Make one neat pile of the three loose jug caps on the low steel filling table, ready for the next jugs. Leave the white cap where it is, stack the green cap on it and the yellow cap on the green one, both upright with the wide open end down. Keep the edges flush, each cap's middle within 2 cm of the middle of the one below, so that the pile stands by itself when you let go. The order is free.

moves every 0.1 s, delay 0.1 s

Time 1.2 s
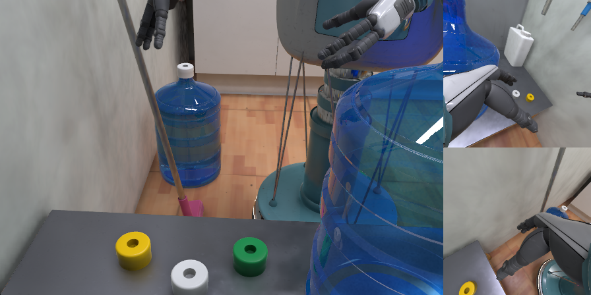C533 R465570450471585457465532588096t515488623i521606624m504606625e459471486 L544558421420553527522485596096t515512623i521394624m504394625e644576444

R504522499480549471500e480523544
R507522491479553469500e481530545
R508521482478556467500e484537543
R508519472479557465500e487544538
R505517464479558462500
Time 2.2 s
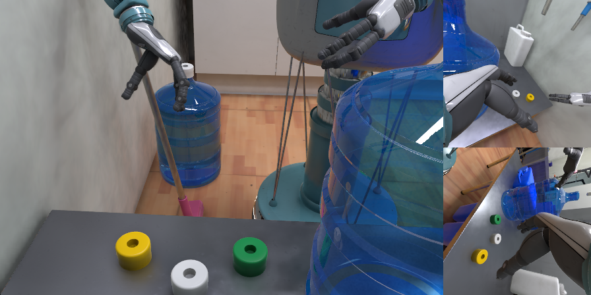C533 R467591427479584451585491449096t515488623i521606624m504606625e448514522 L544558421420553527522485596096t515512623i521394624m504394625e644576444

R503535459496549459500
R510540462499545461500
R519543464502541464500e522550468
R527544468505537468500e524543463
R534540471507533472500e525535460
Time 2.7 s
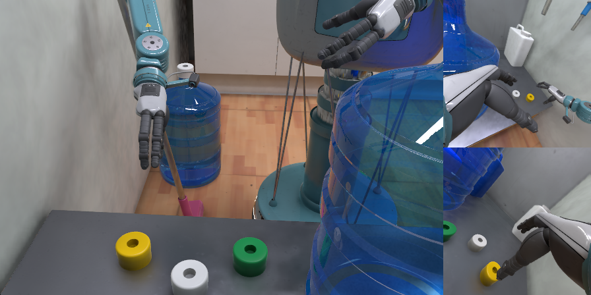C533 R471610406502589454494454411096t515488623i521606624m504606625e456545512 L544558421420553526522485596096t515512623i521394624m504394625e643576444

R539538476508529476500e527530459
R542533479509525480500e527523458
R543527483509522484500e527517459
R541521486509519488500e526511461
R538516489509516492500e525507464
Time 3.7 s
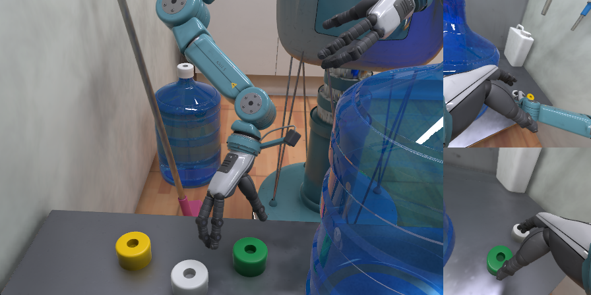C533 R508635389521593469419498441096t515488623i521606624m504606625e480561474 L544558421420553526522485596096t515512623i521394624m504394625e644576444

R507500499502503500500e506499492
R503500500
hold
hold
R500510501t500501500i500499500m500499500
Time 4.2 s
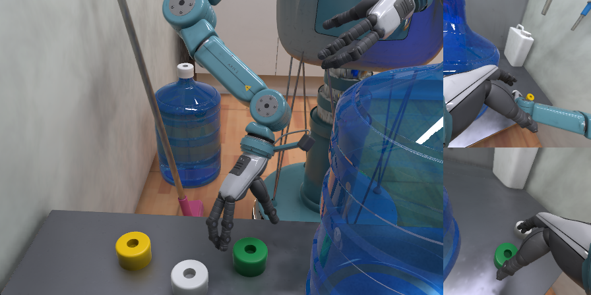C533 R512635389519593470416500445096t515488623i521606624m504606625e483561470 L544558421420553526522485596096t515512623i521394624m504394625e644576444

R499520501t500505501i500495501m500495500
R500528500i500494501
R501530499t500508501i500493501m500495500
R502525498t500507500i500494500m500495500
R502518498t500506500i500495500m500495500
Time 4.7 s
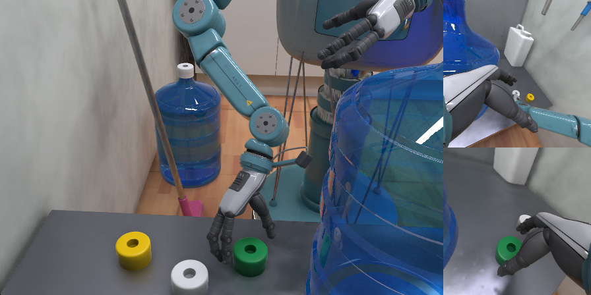C533 R512646389520593470416500445091t515494624i521599625m504601625e490565470 L544558421420553526522485596096t515512623i521394624m504394625e644576444

R501509499t500505500i500496500m500495500
Rt500506500i500495500m500495500
Rt500506500m500495500
Rt500506500i500496500m500495500
Rt500505500i500495500m500495500
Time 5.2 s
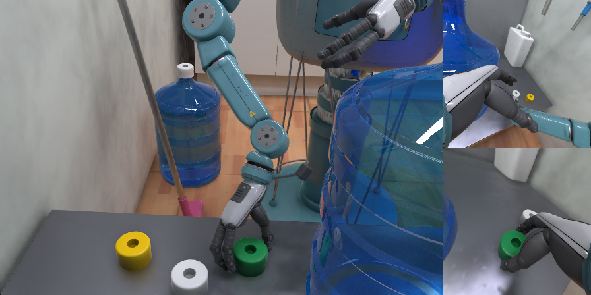C533 R512651388520593470416500445073t515504624i521590625m504593625e494567470 L544558421420553526522485596096t515512623i521394624m504394625e644576444

Rt500505500m500495500
Rt500505500i500495500m500495500
Rt500505500i500495500m500495500
Rt500499500i500501500m500495500
Rt500501500i500499500m499500500
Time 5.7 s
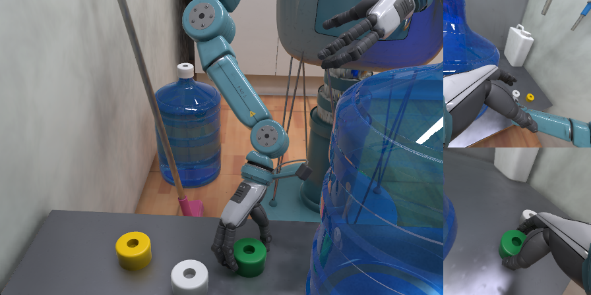C533 R512651388520593470416500445061t515509624i521585625m504586625e494567470 L544558421420553527522485596096t515512623i521394624m504394625e644576444

Rt500508500i500496500m500499500
Rt501515499i500491499m500497499
Rt501517498i500490499m500495499
hold
Rt501517498i500488499m500494499
R500495500
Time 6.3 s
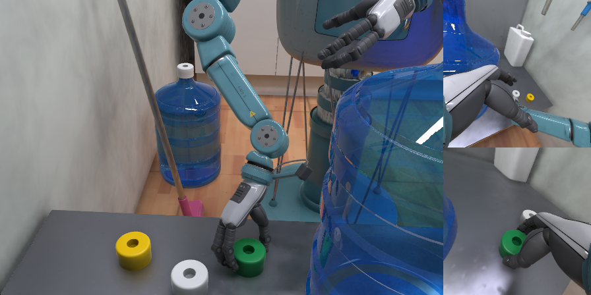C533 R512650388519593470416500445058t515512624i521584625m504585625e493566470 L544558421420553527522485596096t515512623i521394624m504394625e644576444

R500487499e489494499
R496478497500502500500e485491498
R490472494500506500500e485490498
R482472491500511500500e490490496
R475478487500516500500e497492492
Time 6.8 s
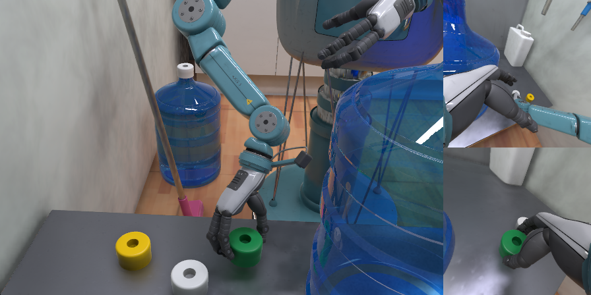C533 R509641387518593469413500450057t515512624i521584625m504584625e488564469 L544558421420553527522485596096t515512623i521394624m504394625e644576444

R470486484500518500500e503494489
R469491483500517500500e507495487
R472495485500515500500
R478498488500511500500
R486501493500507500500
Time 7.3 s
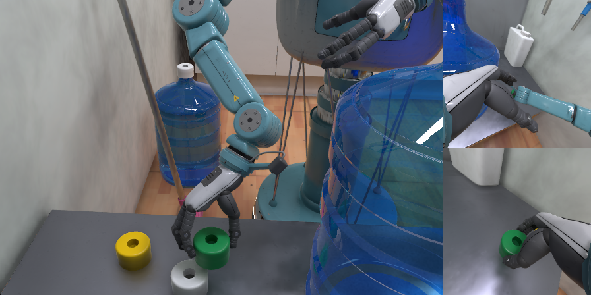C533 R494635379509593465403500477057t515512624i521584625m504584625e490560464 L544558421420553526522485596096t515512623i521394624m504394625e643576444

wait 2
R500500500
hold
R499500499
R494501496
R488503494
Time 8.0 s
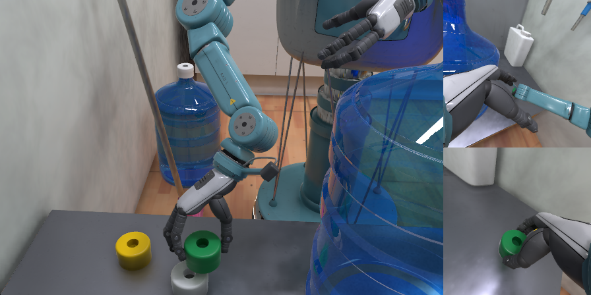C533 R492635378507593465402500481057t515512624i521584625m504584625e491560462 L544558421420553527522485596096t515512623i521394624m504394625e644576444

R486508493
R488511494
R493511496
R497509499
R500505500
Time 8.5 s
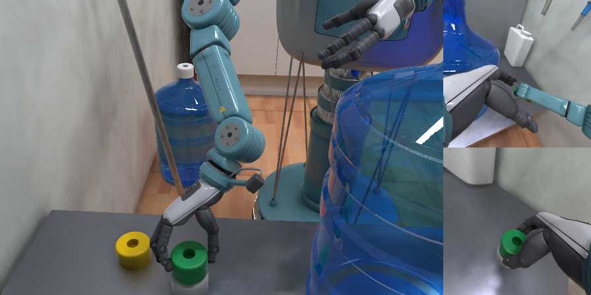C533 R486639375507593465402500481057t515512624i521584625m504584625e495559459 L544558421420553526522485596096t515512623i521394624m504394625e644576444

R500502500
hold
R500500500
hold
Rt500508500i499494500m501497500
Rt500499500i500499500m500499500
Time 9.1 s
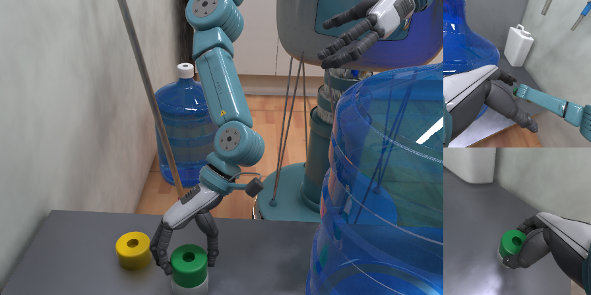C533 R486641375507593465402500481057t515512624i521584625m504584625e497560459 L544558421420553527522485596096t515512623i521394624m504394625e644576444

Ri500501500m500501500
Rt500499500i500502500m500502500
Rt500499500i500503500m500503500
Rt500498500i500503500m500503500
Rt500492500i500506500m500507500
Rt500493500i500504500m500505500
Rt500496500m500502500
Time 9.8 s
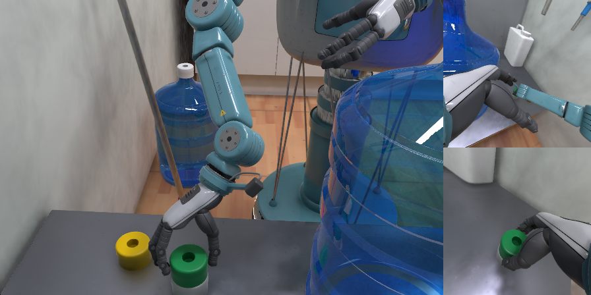C533 R486641375507593465402500481068t515506624i521589625m504589625e497560459 L544558421420553527522485596096t515512623i521394624m504394625e644576444

Rt500499500
hold
hold
R500492501t500495500i500505500m500505500
R498484504t500493500i500508500m500507500
R490479510500499500500
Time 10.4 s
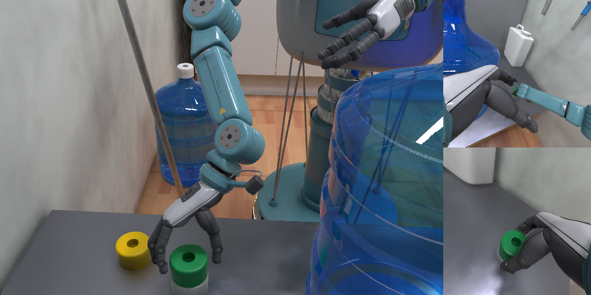C533 R486638375507593465402500481080t515499624i521594625m504594625e495559459 L544558421420553527522485596096t515512623i521394624m504394625e644576444

R481480518500498500500e460492521
R470488524
R463499527500500500500
R460509527500505500500
R460514525500511500500
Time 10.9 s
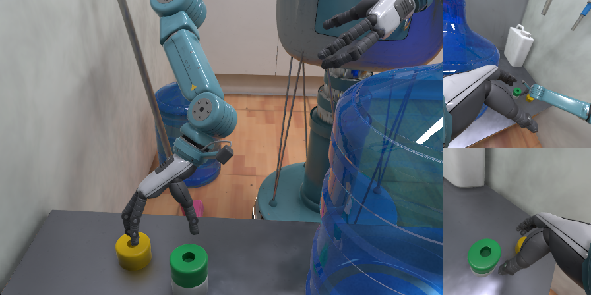C533 R472633386507593465402500480089t515495624i521599625m504598625e478557470 L544558421420553527522485596096t515512623i521394624m504394625e644576444

R466516520499514500500
R472516514499514500500
R482514508500512500500e508503494
R490510503500509500500
R496505500
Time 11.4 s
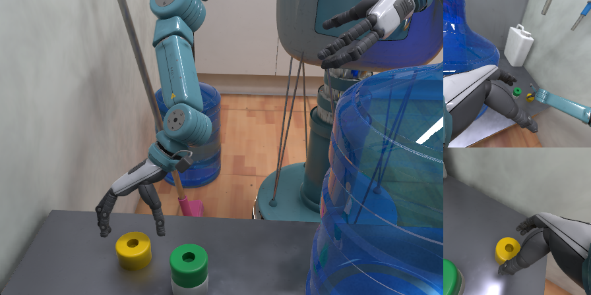C533 R458640394499593463400500503089t515495624i521599625m504598625e477559474 L544558421420553527522485596096t515512623i521394624m504394625e643576444

hold
hold
hold
R500511498t500505500i500494500m500494500
R500521496
R500524495t500505500i500494500m500494500
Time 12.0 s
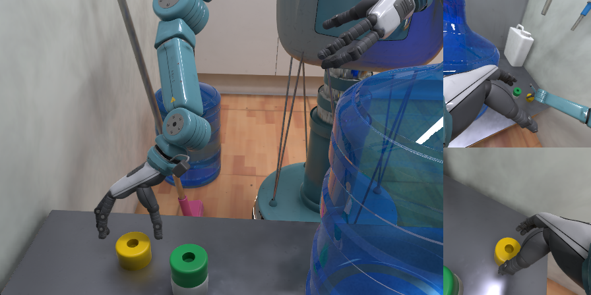C533 R457643394498593463400500505086t515496624i521598625m504597625e480560472 L544558421420553526522485596096t515512623i521394624m504394625e643576444

R499518496t500505500i500494500m500495500
R500510498t500505500i500494500m500495500
Rt500505500i500494500m500495500
Rt500505500i500494500m500495500
Rt500505500i500494500m500495500
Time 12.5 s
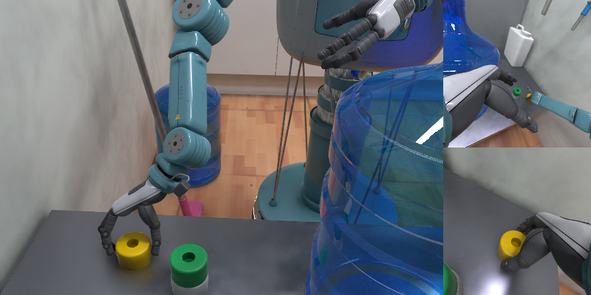C533 R457651392499593463400500505068t515504624i521587625m504588625e489562466 L544558421420553526522485596096t515512623i521394624m504394625e643576444

Rt500505500i500494500m500495500
Rt500499500i500499500m500495500
Rt500501500i500499500m500500501
Rt500508500i500496500m500499500
Rt501515500i499492500m500498500
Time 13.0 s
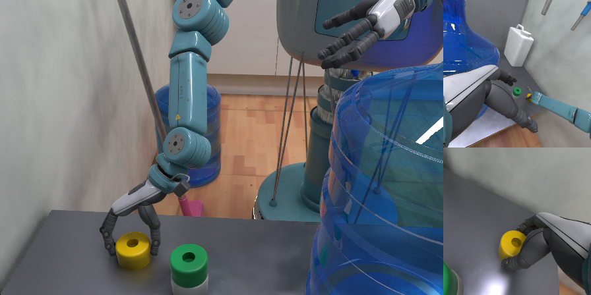C533 R457651392498593463400500505062t515506624i521583625m504583626e489562466 L544558421420553527522485596096t515512623i521394624m504394625e643576444

Rt501518499i499489499m500495499
Rt501516499
R500497500t501516499i500488499m500494499
R500490500
R501480500
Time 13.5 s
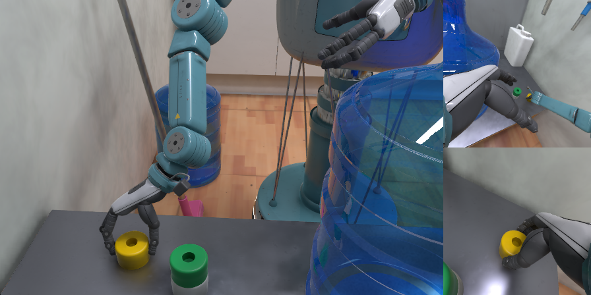C533 R457650392498593463400500505057t515510625i521581625m504582625e489562467 L544558421420553527522485596096t515512623i521394624m504394625e643576444

R502471499
R507466496e477488508
R515464491500497500500e482487503
R524466486500496500500e491490497
R531473482e502494490
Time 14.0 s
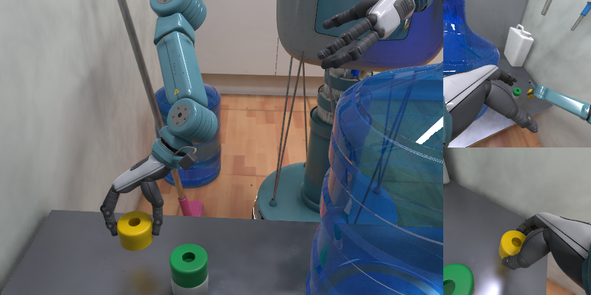C533 R461633390499593463400500502057t515510625i521581625m504582625e478557472 L544558421420553527522485596096t515512623i521394624m504394625e644576444

R534480480
R533486480501503500500
R528491482500505500500
R522497485500506500500
R514500490500504500500
